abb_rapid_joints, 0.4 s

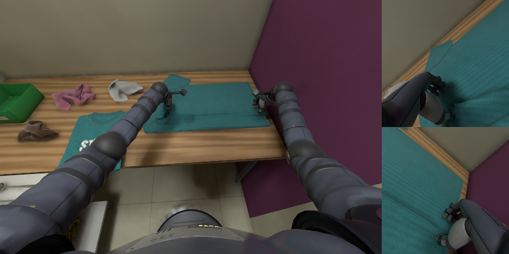R joints 41 24 -5 50 26 -63 -9, 662 -423 31, -13 1 -99, 99 -8 -13, 41, tips 15 19 125, 21 75 125, 4 75 125, -13 75 122, -28 76 109. L joints 52 1 -41 43 16 -56 29, 717 68 40, -4 0 -100, -100 4 4, 41, tips 15 -19 124, 21 -74 125, 4 -75 126, -13 -75 121, -27 -77 109. Torso joints 761. Base. Head -5 54. Camera 123 -6 663, 58 -5 -81, -8 -100 0
T_ROB_R: MoveAbsJ [40.7,24.4,-4.5,50.0,25.7,-62.9,-8.7], vmax, fine, tool0;
T_ROB_R: g_MoveTo 40.6;
T_ROB_R: Set_thumb [15.0,19.1,124.5];
T_ROB_R: Set_index [21.0,74.5,125.2];
T_ROB_R: Set_middle [3.9,74.9,125.2];
T_ROB_R: Set_ring [-12.6,74.5,121.6];
T_ROB_R: Set_little [-27.7,76.4,109.1];
T_ROB_L: MoveAbsJ [52.3,0.5,-41.4,42.7,15.8,-56.1,29.2], vmax, fine, tool0;
T_ROB_L: g_MoveTo 40.6;
T_ROB_L: Set_thumb [15.3,-19.0,124.1];
T_ROB_L: Set_index [21.0,-74.4,125.4];
T_ROB_L: Set_middle [3.9,-74.7,125.6];
T_ROB_L: Set_ring [-12.5,-74.9,121.5];
T_ROB_L: Set_little [-27.1,-77.0,109.1];
Set_torso [761.4];
Set_base [0.0,0.0,0.0];
Set_head [-4.5,54.5];

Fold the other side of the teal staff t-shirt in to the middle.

T_ROB_R: MoveAbsJ [41.4,24.0,-3.9,51.7,25.6,-59.7,-8.5], vmax, fine, tool0;
T_ROB_R: g_MoveTo 40.3;
T_ROB_R: Set_thumb [15.0,18.9,124.7];
T_ROB_R: Set_index [21.3,75.1,125.9];
T_ROB_R: Set_middle [4.2,75.0,125.6];
T_ROB_R: Set_ring [-13.3,73.8,122.1];
T_ROB_R: Set_little [-27.6,76.5,109.1];
T_ROB_L: MoveAbsJ [51.6,2.9,-41.0,50.1,14.7,-59.2,30.2], vmax, fine, tool0;
T_ROB_L: Set_thumb [15.3,-19.2,124.1];
T_ROB_L: Set_index [21.0,-74.2,125.3];
T_ROB_L: Set_middle [3.9,-74.6,125.6];
T_ROB_L: Set_ring [-12.5,-74.9,121.4];
T_ROB_L: Set_little [-27.0,-77.1,109.0];
